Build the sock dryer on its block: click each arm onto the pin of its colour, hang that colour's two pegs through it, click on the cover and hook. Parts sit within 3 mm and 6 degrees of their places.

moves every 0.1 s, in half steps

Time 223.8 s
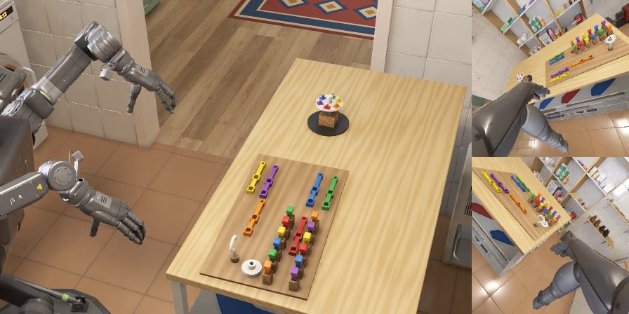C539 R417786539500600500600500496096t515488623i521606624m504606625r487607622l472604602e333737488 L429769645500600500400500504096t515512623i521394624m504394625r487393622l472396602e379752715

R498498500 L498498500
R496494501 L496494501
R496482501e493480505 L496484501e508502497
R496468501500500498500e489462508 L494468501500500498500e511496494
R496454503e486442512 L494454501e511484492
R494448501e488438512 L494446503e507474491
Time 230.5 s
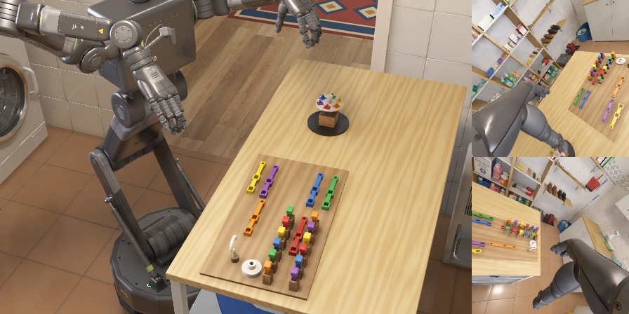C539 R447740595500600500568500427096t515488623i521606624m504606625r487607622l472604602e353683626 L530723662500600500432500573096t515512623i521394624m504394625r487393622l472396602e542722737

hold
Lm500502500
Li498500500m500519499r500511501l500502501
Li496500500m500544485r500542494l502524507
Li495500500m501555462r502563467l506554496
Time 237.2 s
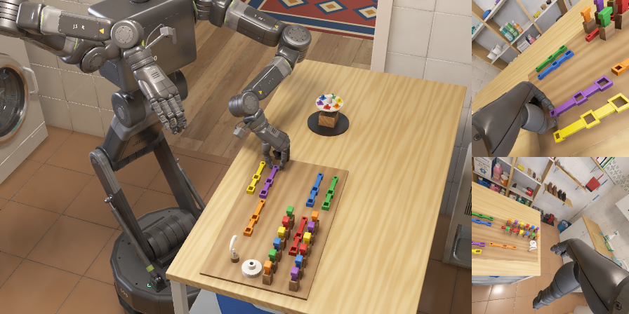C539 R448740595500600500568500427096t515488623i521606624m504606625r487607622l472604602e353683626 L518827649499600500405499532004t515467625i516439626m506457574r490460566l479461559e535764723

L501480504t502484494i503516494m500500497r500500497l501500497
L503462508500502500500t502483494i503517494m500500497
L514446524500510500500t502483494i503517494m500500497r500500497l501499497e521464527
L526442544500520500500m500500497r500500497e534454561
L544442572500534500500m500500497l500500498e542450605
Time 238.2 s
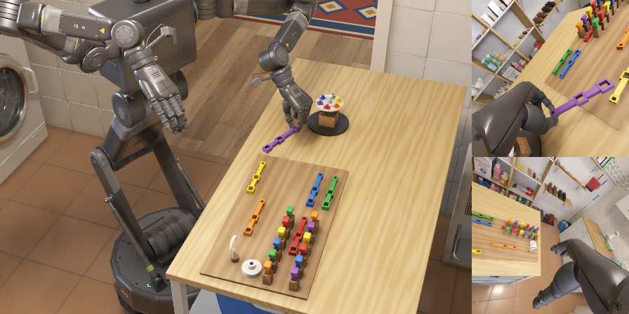C539 R448740595500600500568500427096t515488623i521606624m504606625r487607622l472604602e353683626 L534809674500600501429499570002t515466624i516440626m507456566r490459558l479460553e544746769

L569452612500564500500m500500497r499499499
L566456607500560500500
L560460595498552500500
L554464584498544500500m500499499r500499499
L546476569500534500500
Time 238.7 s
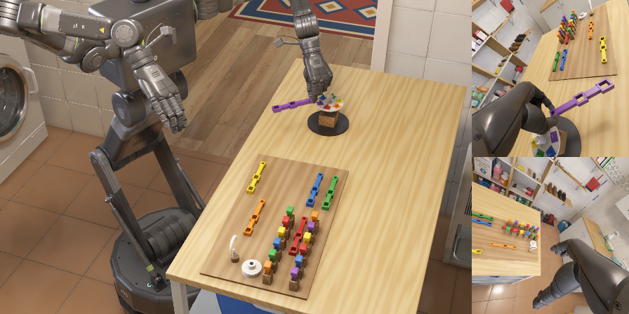C539 R448739595500600500568500427096t515488623i521606624m504606625r487607622l472604602e353683626 L550798700500600500472500596002t515466624i516440626m507456563r490458557l478459551e531741800

L538486557500526500500
L522506537500516500500
L511518520
L503518508
hold
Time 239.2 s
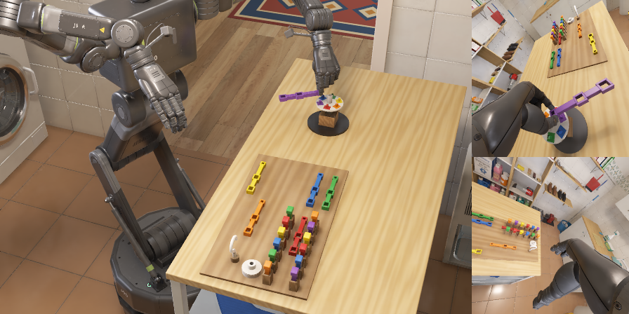C539 R448739595500600500568500427096t515488623i521606624m504606625r487607622l472604602e353683626 L556799709500600500484500599003t515466624i516440626m507455562r490458556l478459551e528741805

hold
L498500498
hold
L500504498498500502500
L504512501495496509500
L504520501494496511500
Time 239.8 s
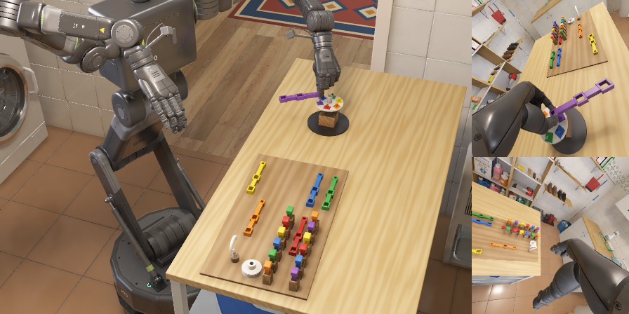C539 R448739595500600500568500427096t515488623i521606624m504606625r487607622l472604602e353683626 L556800709498600498483501599003t515466624i516440626m507455562r490458556l478459551e528741805

L504522501495496507500
L500520500
L500516498
L498516498
L498514498
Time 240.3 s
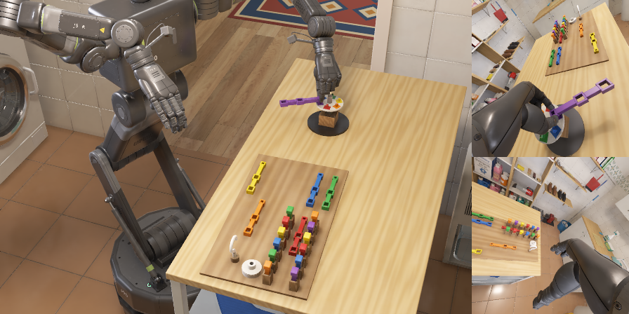C539 R448739595500600500568500427096t515488623i521606624m504606625r487607622l472604602e353683626 L557805709495600496481503598003t515466624i516440626m507455562r490458556l478459551e528741805

L498514498
L495514497501500496500
L493514495503500493500
L493514495503500493500
L493516497503500495500
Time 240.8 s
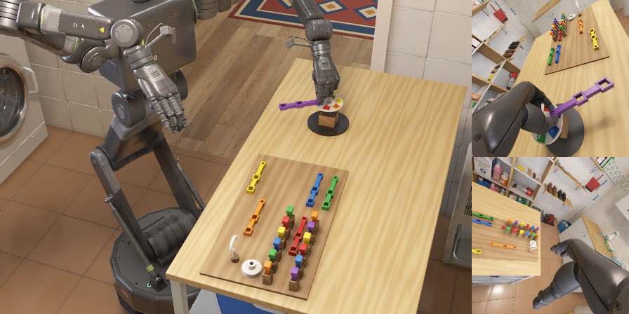C539 R447739596500600500568500427096t515488623i521606624m504606625r487607622l472604602e353683626 L556808708499600497481503598003t515466624i516441625m507455562r490458556l478459551e528742804

hold
hold
hold
L498518500t504475490i504525489m500500501
L498520500t505468486i506531484r500499500
L498522500
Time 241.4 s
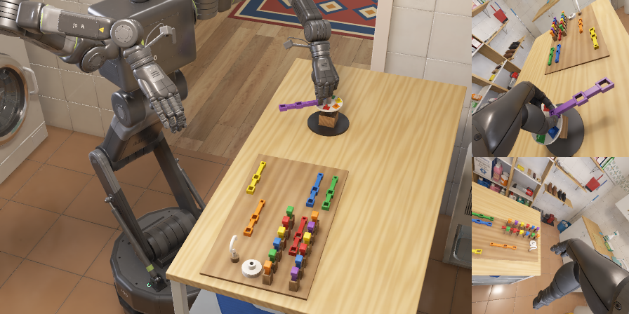C539 R447739596500600500568500427096t515488623i521606624m504606625r487607622l472604602e353683626 L556808708500600497481503598002t515466624i517441625m507455563r490458556l478459551e528742804

L498520500t504468485l500499500
hold
hold
L500526500
L500534500
L498536500
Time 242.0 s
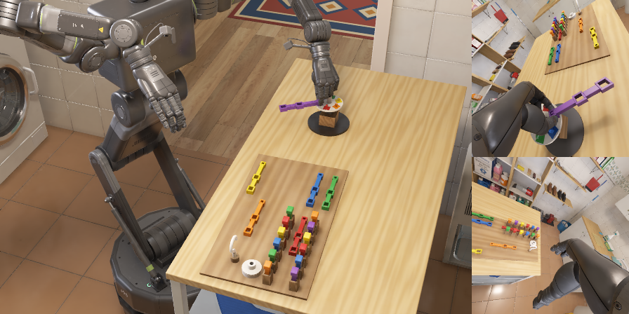C539 R447739596500600500568500427096t515488623i521606624m504606625r487607622l472604602e353683626 L556809708500600497481503598002t514466624i516442625m507455563r490457556l478458551e529742804

L498534500
L498530500
L498524500
L498512502
L498502502
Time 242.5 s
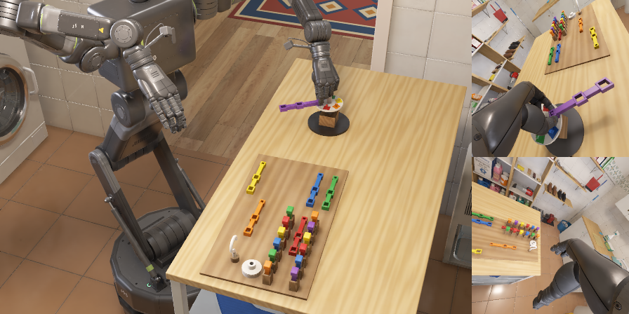C539 R447740595500600500568500427096t515488623i521606624m504606625r487607622l472604602e354683626 L556808708500600497481503598002t515466624i516442625m507455563r490457556l478458551e529742804

L498502502
hold
L496504501
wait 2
L498500500t502482494i503516494
L498496498t501500500i500501500
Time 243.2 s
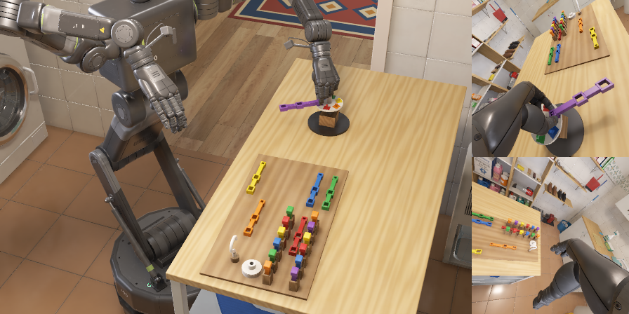C539 R448739595500600500568500427096t515488623i521606624m504606625r487607622l472604602e353683626 L556808708499600498481502598003t515466624i516442625m507455563r490457556l478458551e528742804

L498492498t500501500i500499500
L498488498t500501500i500499500
L500474498t500501499i500499499
L501460492500498498500t500502499i500498499
L502462465500490498500t500507500i499493500m500500502r500502503l501502502
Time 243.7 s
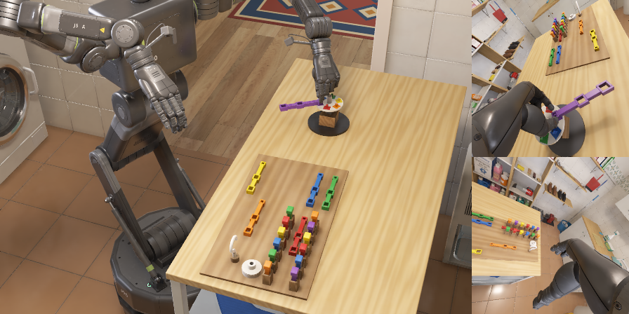C539 R448739595500600500568500427096t515488623i521606624m504606625r487607622l472604602e353683626 L556804708499600498481502598007t514469624i516439625m507455563r490457556l478458551e528741804

L503478435500480500500t500506501m500503504r500501503l500501503
L506502402500468500500m500501507r500502507l501502505e554502420
L511520381502456500500m500500504l500501504e561504393
L512532366502446500500t501500500m500500503r500500504e563508368
L511536360502438500500m500500502r500500502l500500502
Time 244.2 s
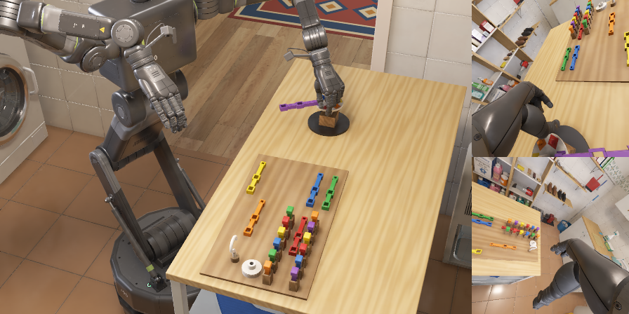C539 R448739596500600500568500427096t515488623i521606624m504606625r487607622l472604602e353683626 L558804689500600499459501591016t514475624i515432625m507457569r490459563l478460556e539742785

L511536358502432498500r500500502
L511534358500432498500m499500502l500500502
L510534363500436498500m499500502
L509532371500440500500m500500502l501500501e492530331
L507530385502448500500m500500502e479522347
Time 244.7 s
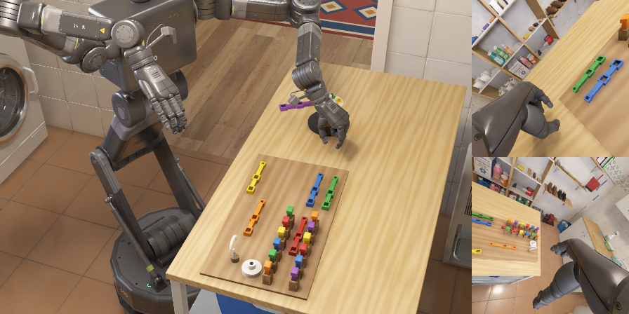C539 R448740595500600500568500427096t515488623i521606624m504606625r487607622l472604602e353683626 L561812657500600500420500559015t515475624i515432625m506457572r490459566l478460559e544749746

L506528402502458500500m500499502l501501501e470520365
L505532422502468498500e466522394
L504532440500476498500
L502534465500484498500
L501530484
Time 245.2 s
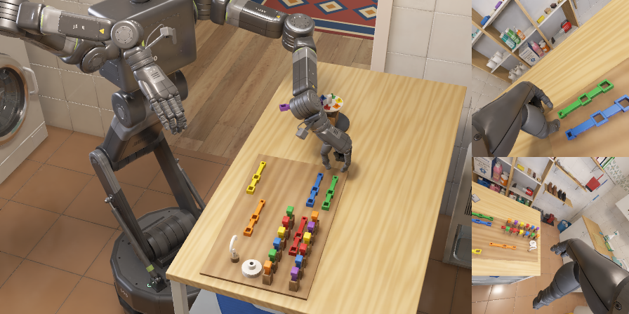C539 R448740595500600500568500427096t515488623i521606624m504606625r487607622l472604602e353683626 L562820636500600501406500534015t515475624i515432625m506457574r490459566l479461560e537754722

L501522496
hold
hold
hold
L498508502498500502500t500497500i500502500
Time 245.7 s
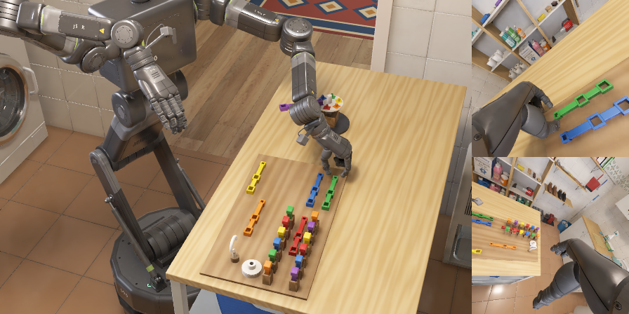C539 R448740595500600500568500427096t515488623i521606624m504606625r487607622l472604602e353683626 L562823635500600500405500532015t515475624i515432625m506457574r490459566l479461560e536756720

L499518504t500495500i500504500
L499522504i500504500
L498516502t500496500i500504500
Lt500496500i501504500
L500500502t500496500i501505500
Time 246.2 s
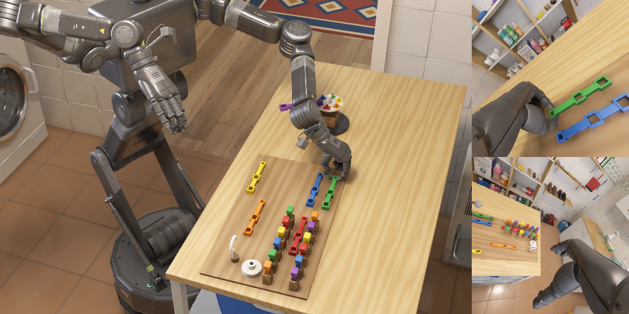C539 R448740595500600500568500427096t515488623i521606624m504606625r487607622l472604602e353683626 L562827635499600500405499532006t515468624i516438625m506456574r490459566l479461560e536758720

Lt499496500i500505500
Lt500499500i500501500
Lt501493498i501506498m500500499r500500499l500500499
L500496502t502487495i502512495m500500497r500500497l500500497
L500486502t502483494i503516494l501500497
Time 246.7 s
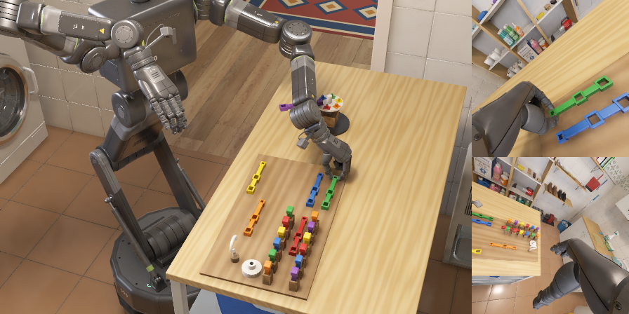C539 R448740595500600500568500427096t515488623i521606624m504606625r487607622l472604602e353683626 L562827635499600500405499532003t515466624i516440625m506456573r490459564l479461558e536758720

L500472502m500500497r500500497
L498452502i502516494m500500497r500500497l501499497
L498442502m500500497e509470507
L498444502m500500497r500500497l500500498e509466503
L500456502m500500497r500500497l500500498e506472501
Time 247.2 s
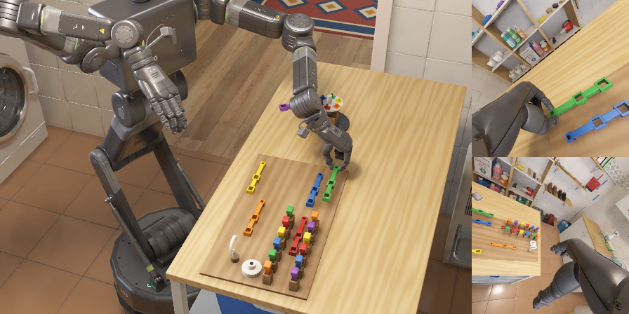C539 R448740595500600500568500427096t515488623i521606624m504606625r487607622l472604602e353683626 L562817635500600500405500532003t515466624i516440625m506456568r490460560l479461554e537753721

L498468502e503488504
L500474502m500500497r500499498l500499498e502490500
L500468502
L501458504m500500497r499499498
L498440502
